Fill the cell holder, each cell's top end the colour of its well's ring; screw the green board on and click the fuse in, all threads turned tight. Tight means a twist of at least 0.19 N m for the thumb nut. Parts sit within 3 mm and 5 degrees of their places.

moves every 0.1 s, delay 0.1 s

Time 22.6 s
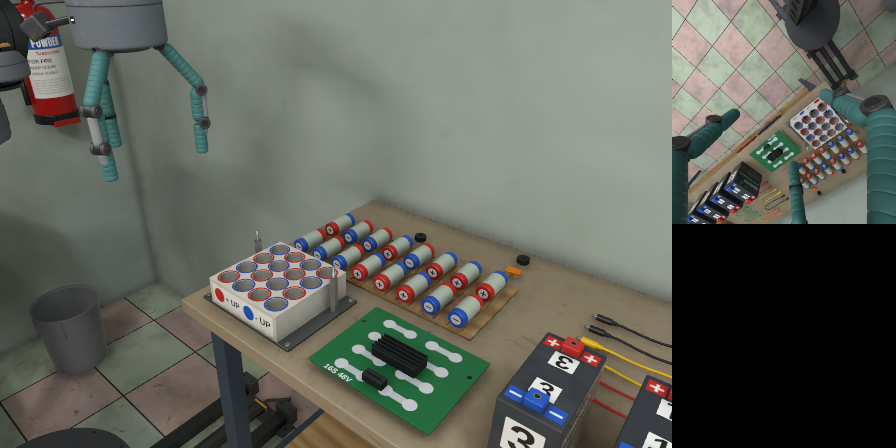C526 R444551405500600500425501566128e399453435

hold
B501500498
B504500492
B509500483
B514500475
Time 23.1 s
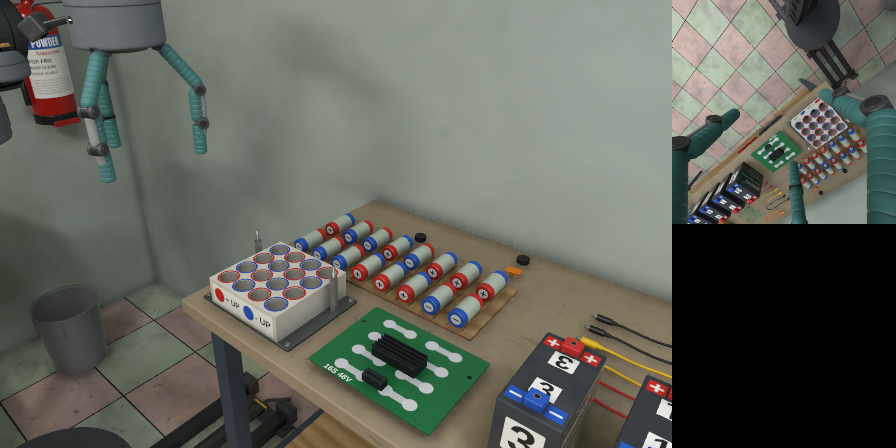C526 R444551403501600500426501568128e400453434

B518500467
B522501460
B527502452
B531503446
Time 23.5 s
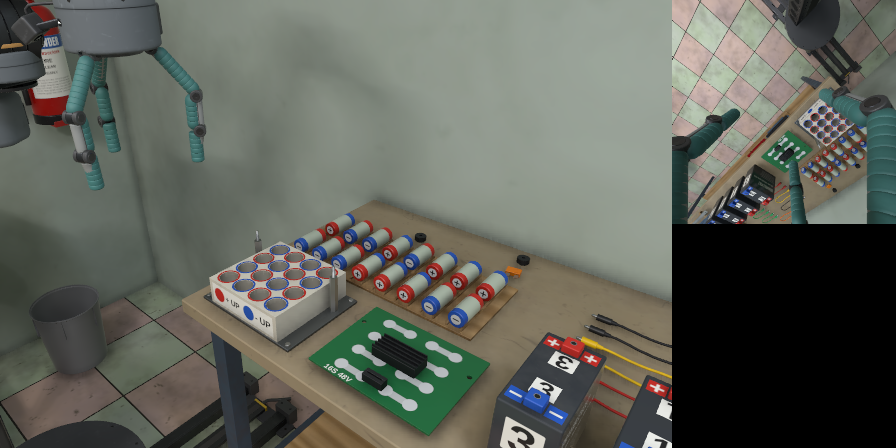C526 R444551397500600500435501576128e403453433

B535505440
B539508434
B542510429
B544513426
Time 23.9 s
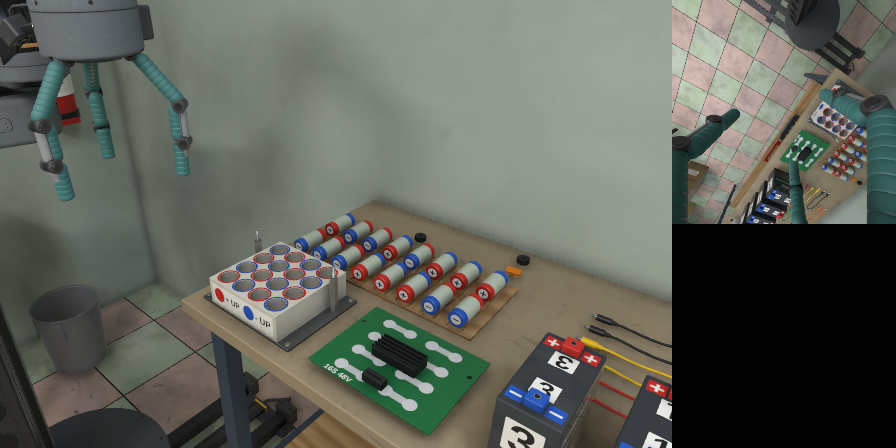C526 R441551389500600500451500587128e408453432

B546516423
B547519420
B546523418
B546527418
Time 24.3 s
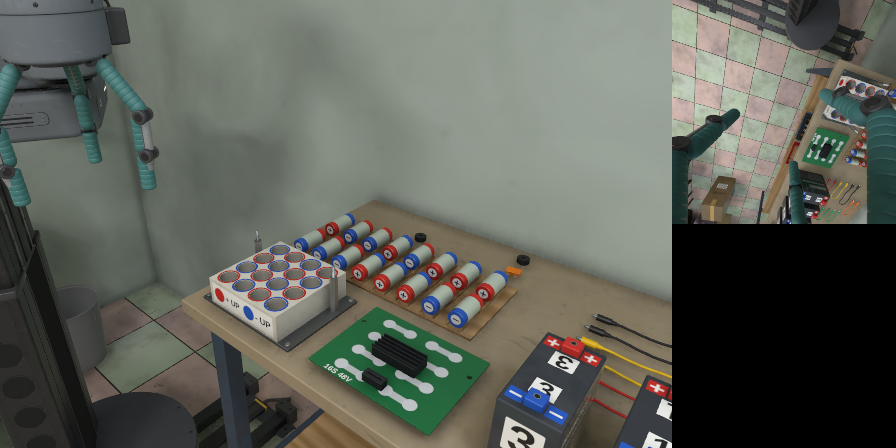C526 R433551385500600500474500596128e411453435

B544529418
B541531419
B538533421
B535533424
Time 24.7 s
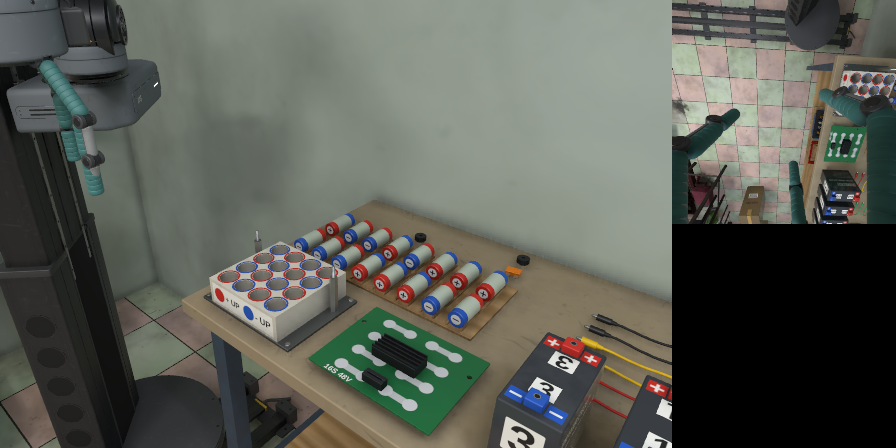C526 R420551387500600500498500600128e412453440

B530533427
B526532432
B523531436
B518529442
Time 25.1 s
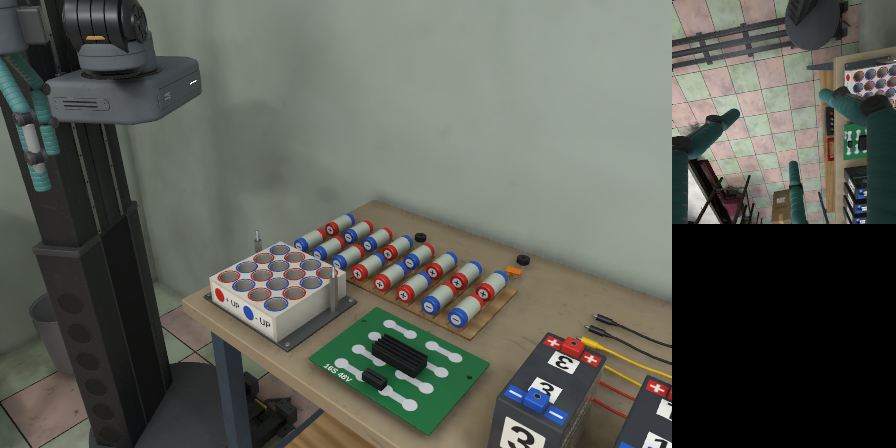C526 R407551394500600500519500598128e409453448

B514525449
B512522456
B509518463
B506515470
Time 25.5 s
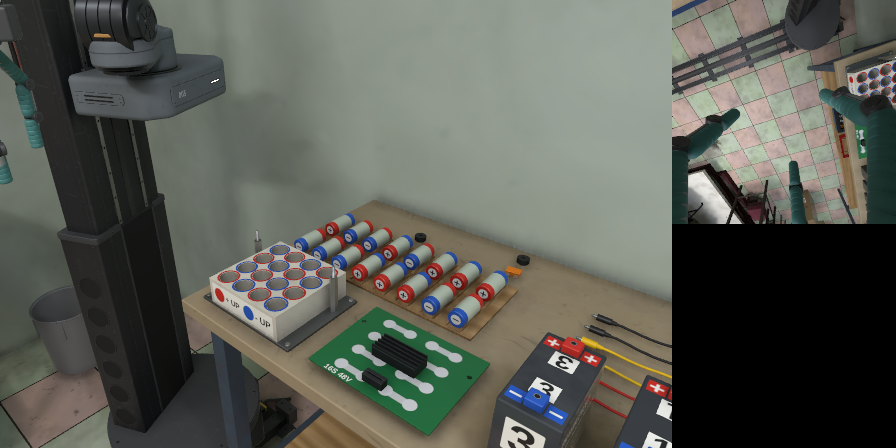C526 R396551400500600499533501595128e407453454

B504511478
B503506487
B501502495
hold
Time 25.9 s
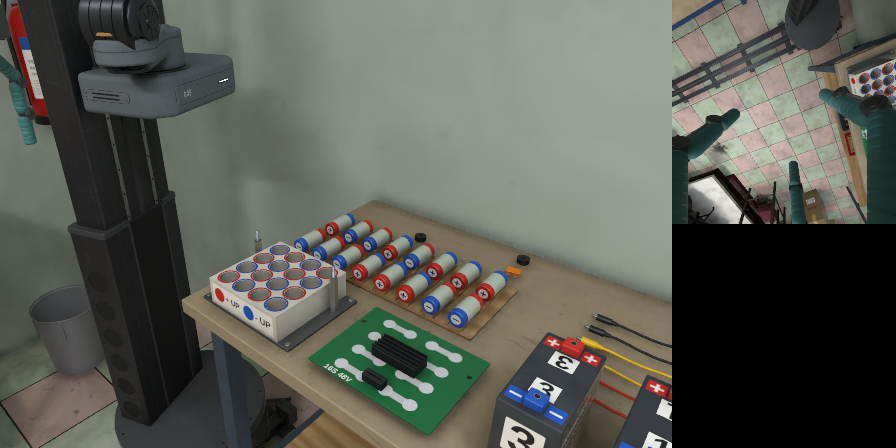C526 R393551403500600499537501593128e406453456

hold
hold
hold
hold
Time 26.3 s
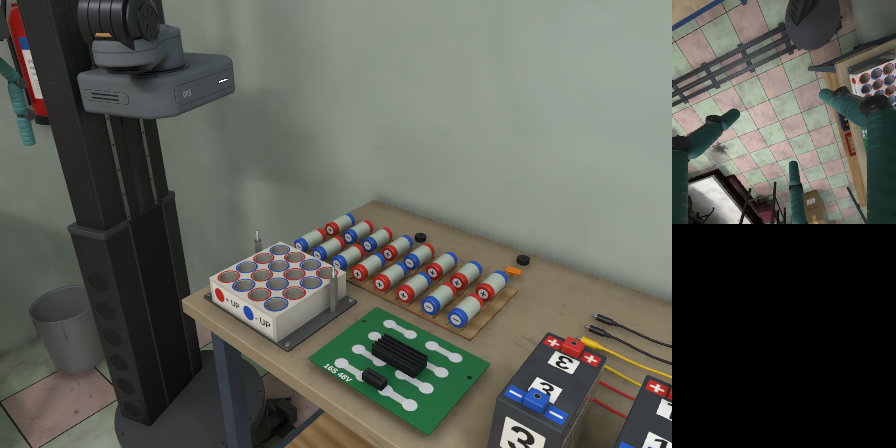C526 R393551403500600499537501593128e406453456

hold
hold
R500501500
R500505500e500505500
R500511500e500511500
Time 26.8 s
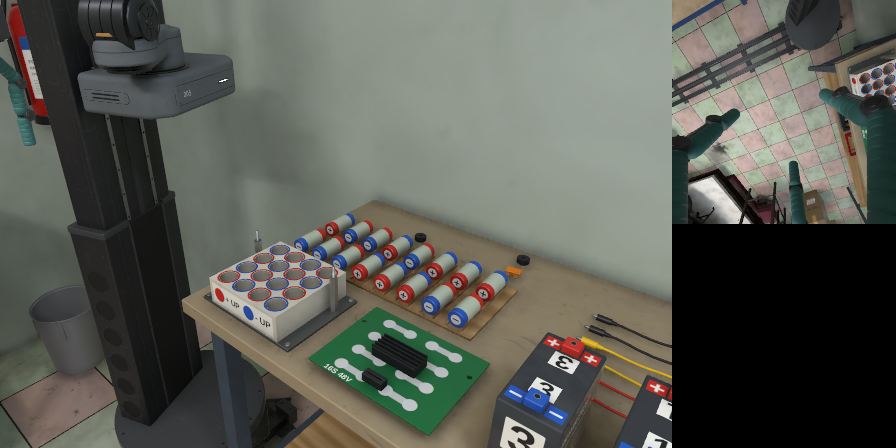C526 R393552403500600499537501593128e406454455

R500516500e500517501
R500521500e500520500
R500525500e500522499
R500526500e500522498
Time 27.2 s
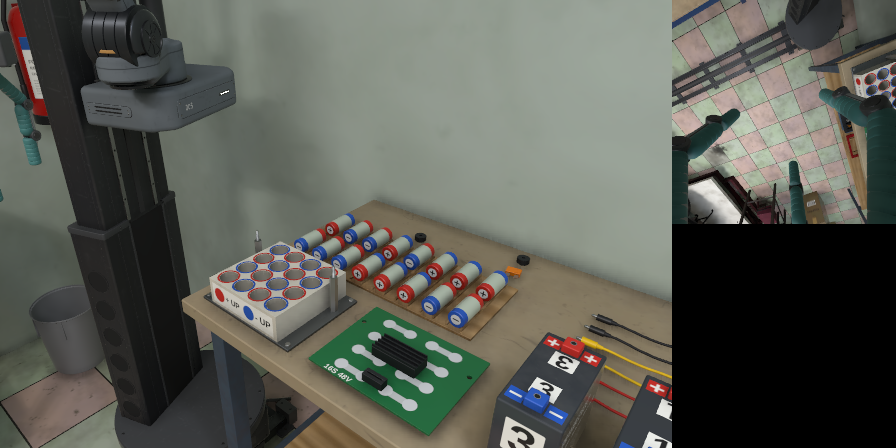C526 R393561403500600499537501593128e406462455

R500523500e500521499
R500520500e500520500
R500520500e500520500
R500519500e500520501
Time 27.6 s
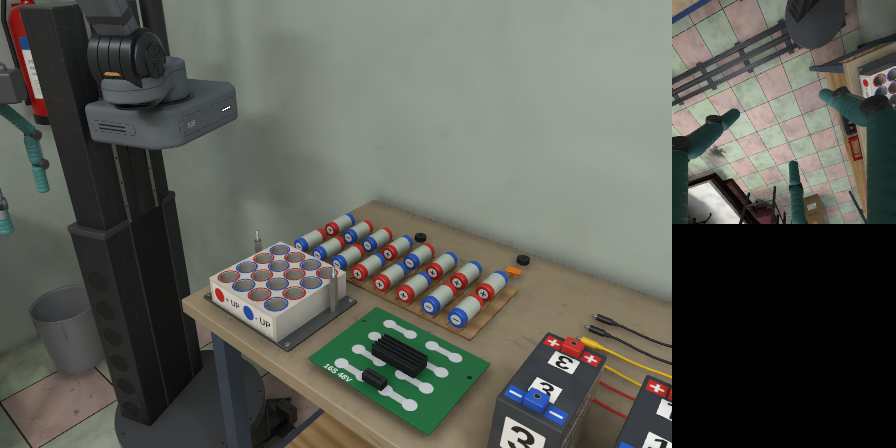C526 R393571403500600500537501593128e406471455

R500519500e500520501
R500520500e500520500
R500520500e500520500
R500520500e500520500
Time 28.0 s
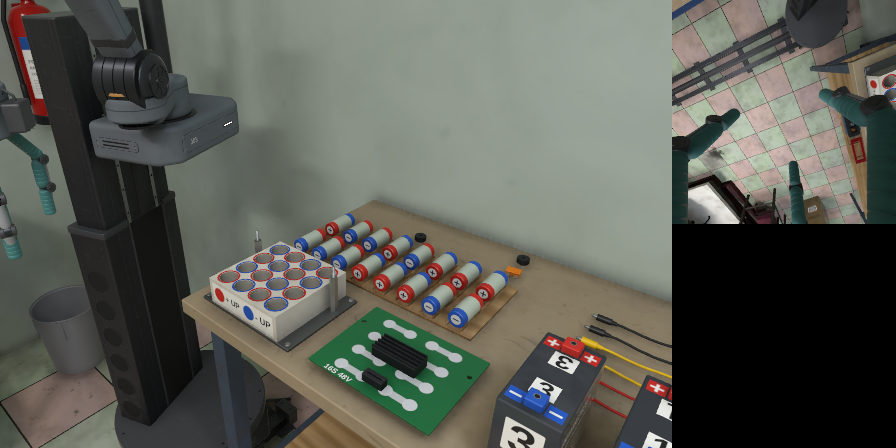C526 R393580403500600500537501593128e406480455

R500520500e500520500
R500519500e500520500
R500520500e500520500
R500520500e500520500
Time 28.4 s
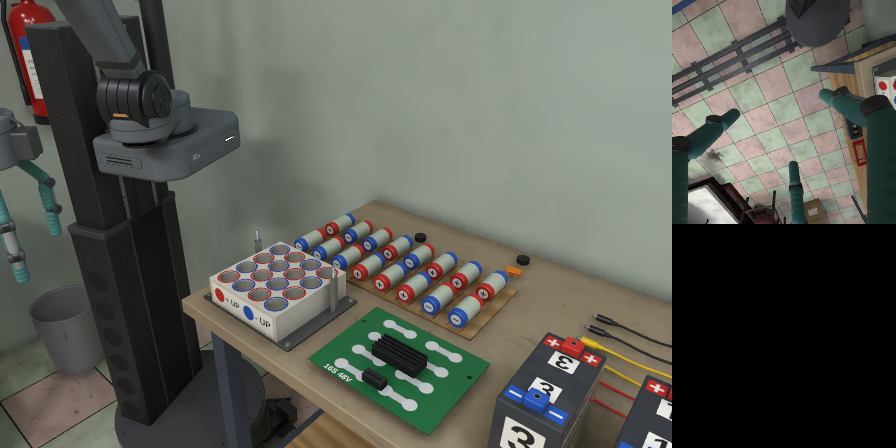C526 R393588403500600499537501593128e406489455

R500519500e500520500
R500519500e500520500
R500519500e500520500
R500517500e500520501
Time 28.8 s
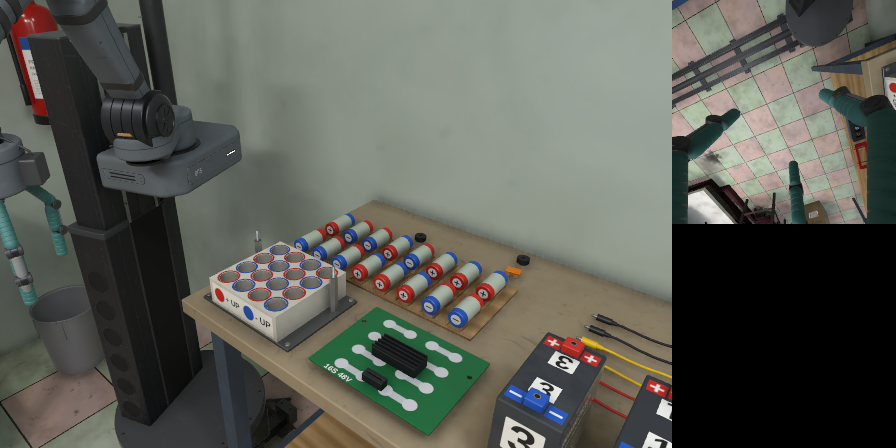C526 R393597403500600500537501593128e406498455

R500511500e500517503
R500505500
hold
hold
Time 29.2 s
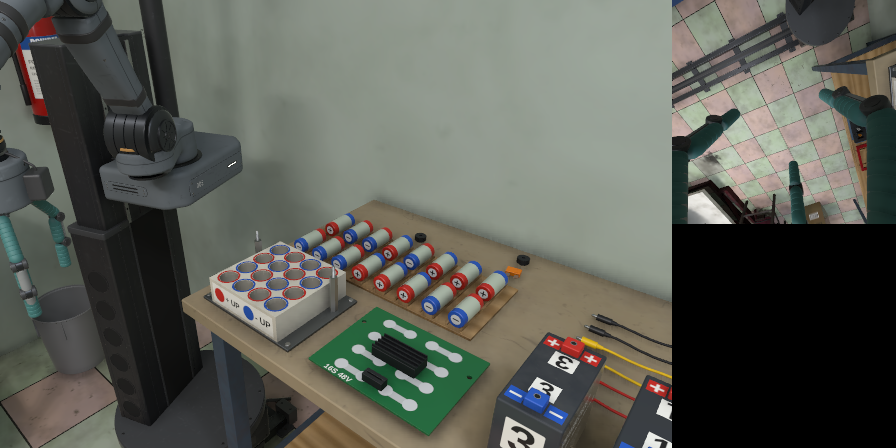C526 R393600403500600499537501593128e406502456

hold
hold
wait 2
Re508502499
Re513504498
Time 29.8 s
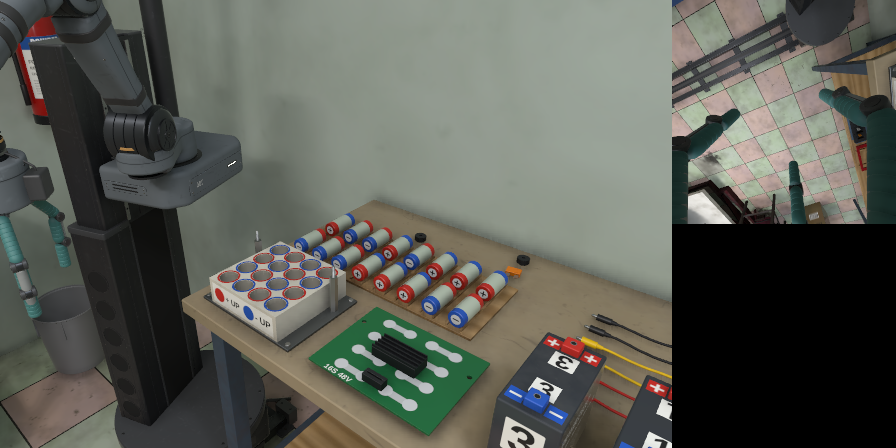C526 R392600403500600499537501593128e407502455

Re512504498
Re510504499
Re509505499
Re509506499
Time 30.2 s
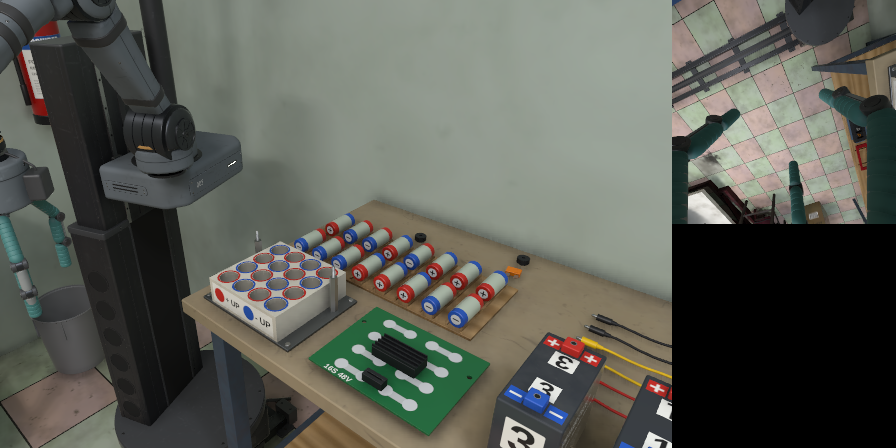C526 R393600403500600499537501593128e411504455

Re509506499
Re509507499
Re508508500
R500501499e507509500
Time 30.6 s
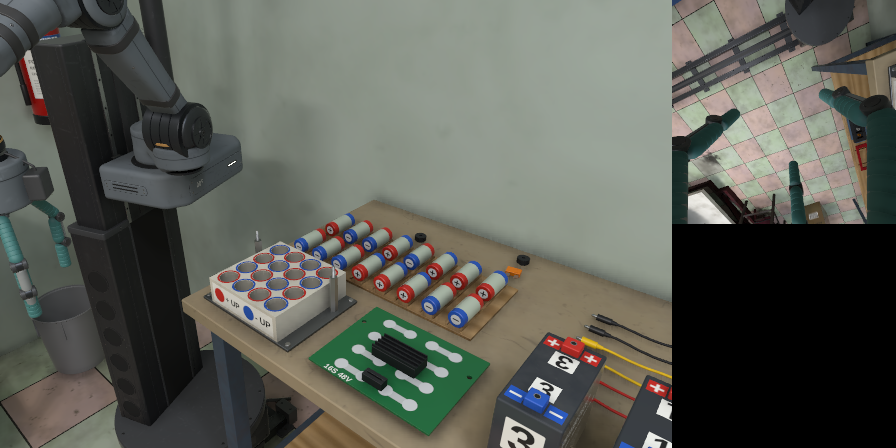C526 R393600403500600500537500593128e415507455

Re506509500
Re506509501
R501500501500500500460
R504500503500500500460
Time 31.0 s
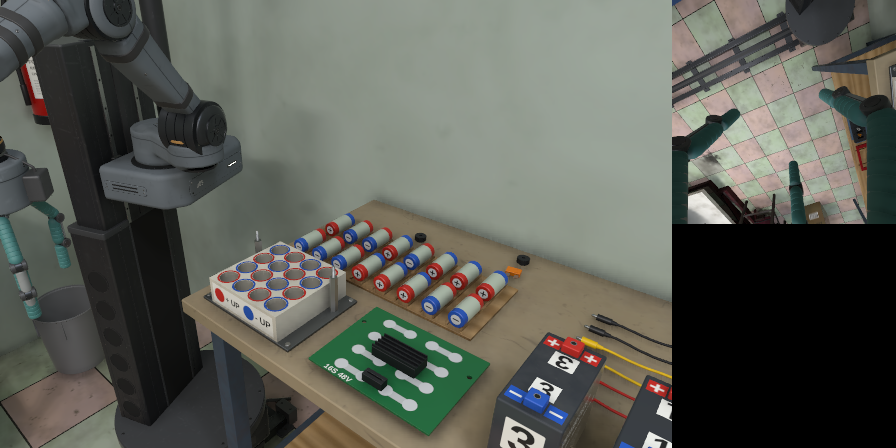C526 R393600403500600500537500593128e417511455

R509500509502501499460
R520499518504502497500
R530499527505503496500
R538499535507504495460
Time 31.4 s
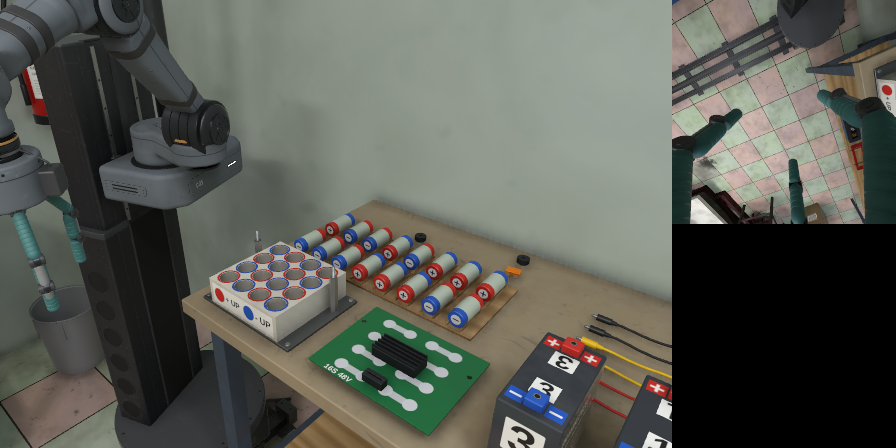C526 R401600410504600504539495592115e421508459

R542499540508504494460
R543499541508505494460
R543499541509505494460e518495519
R543498541509504494460e518497519
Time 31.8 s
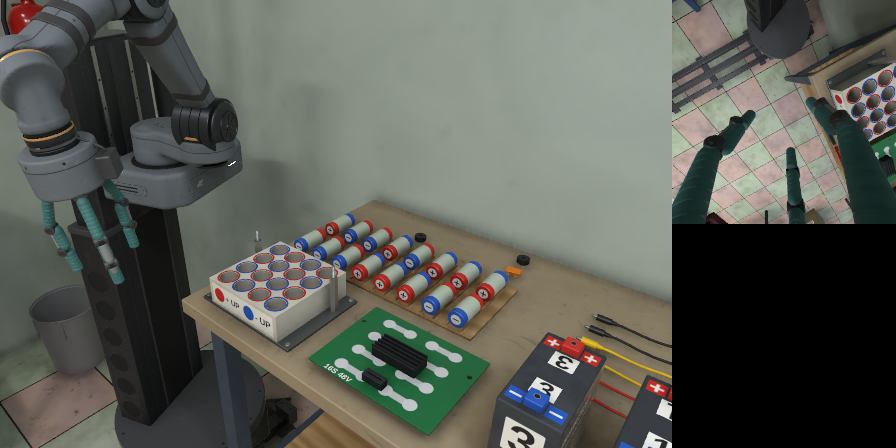C526 R419599428513598514545482587080e429504469

R543499540509504494467
R543499540509504494500
R543499540509504494500
R543499540509504495500
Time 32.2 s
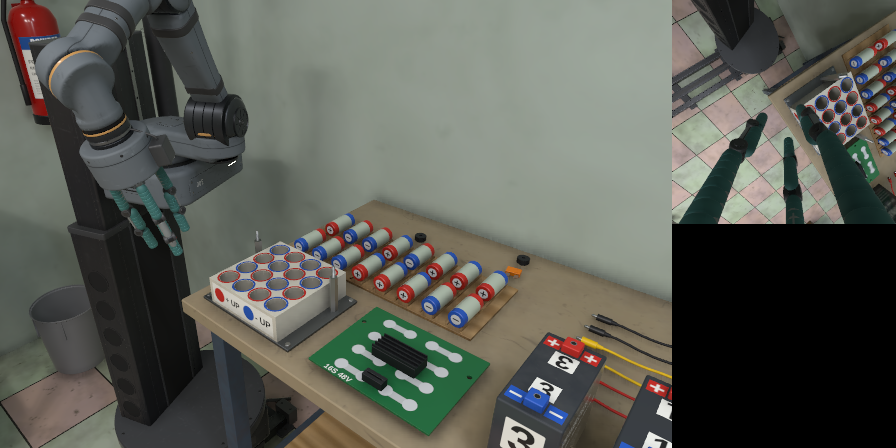C526 R438599445522594525548467582047e436502478

R543499540510504495500
R543499540510504495500
R543502540509504495500
R543507540509504494500
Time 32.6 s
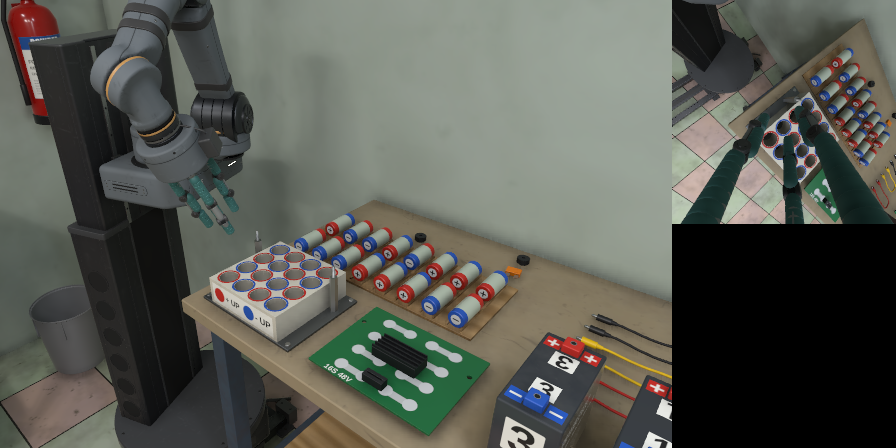C526 R457599463530589535550454573047e442501485

R543513540509504494500
R543521540510504495500
R541527539509504496500
R538530536508503496500
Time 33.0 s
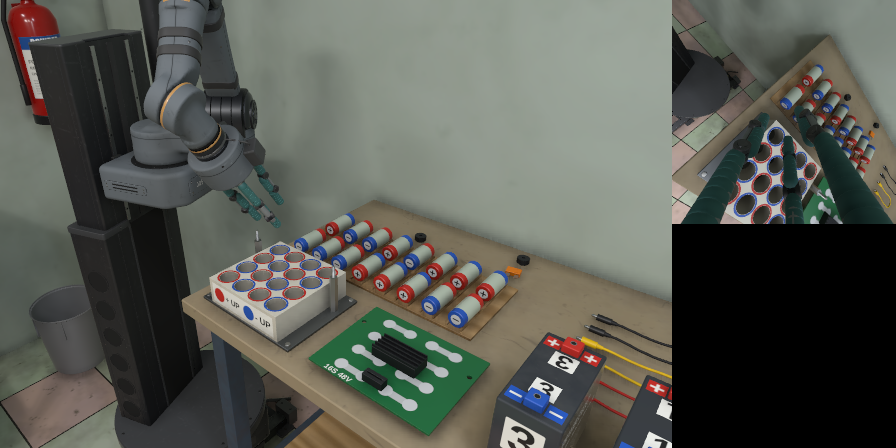C526 R475608481539580545550440563047e447503485

R530529528506503497500
R519526518504502498500
R510520508
R504512503
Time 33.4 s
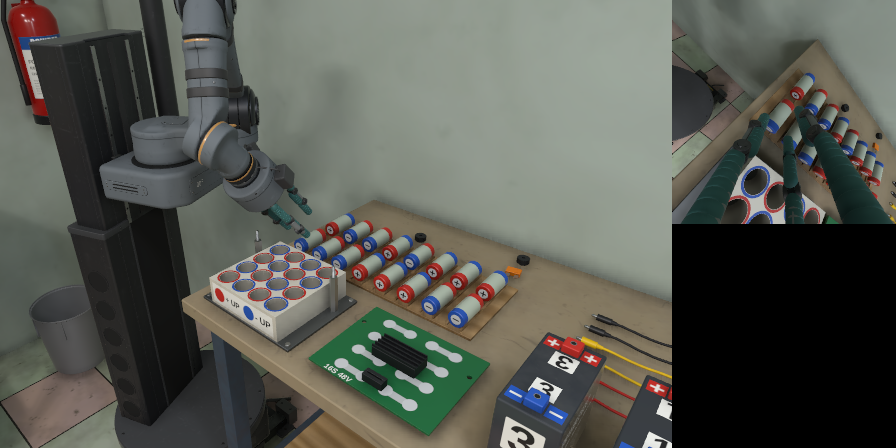C526 R485619490542576550550434557047e452510479

R500505500
hold
hold
hold
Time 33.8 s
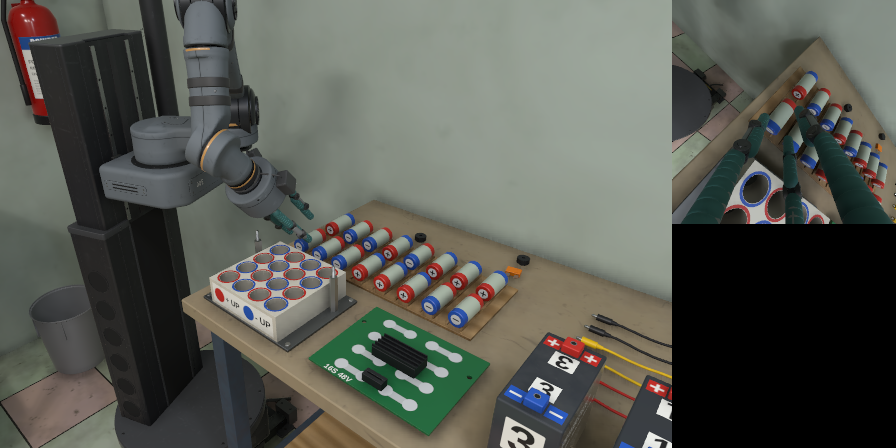C526 R485620490542576549550435557047e452511478

hold
R500502501
R501504501
R501508501
R501512502
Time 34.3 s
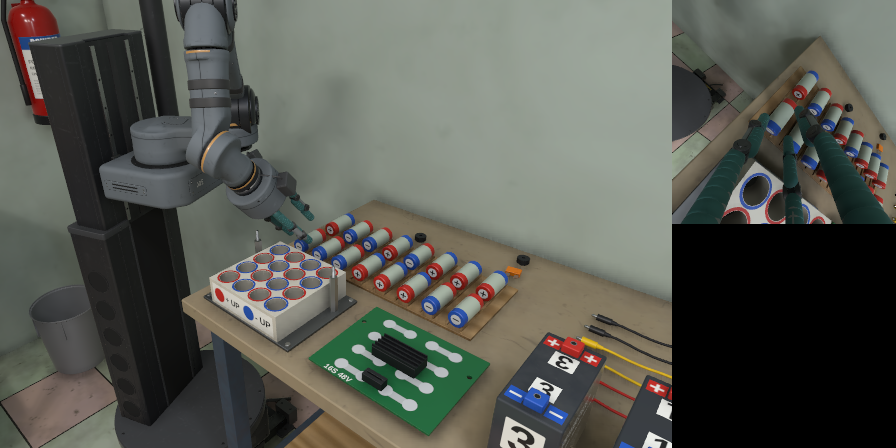C526 R485622490542576550550435557047e452512477

R502515503
R502514503
R502509501
R501505500
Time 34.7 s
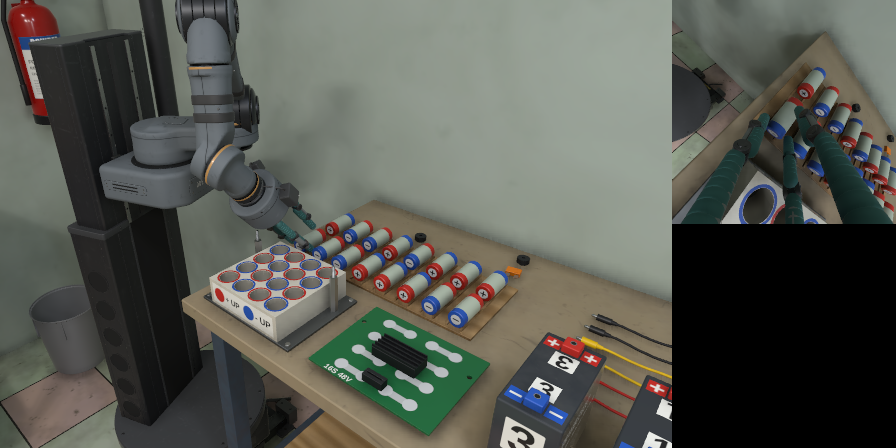C526 R486628491542576550550435557047e453516474

hold
hold
hold
R500501501500502500481
R500501501501503501500
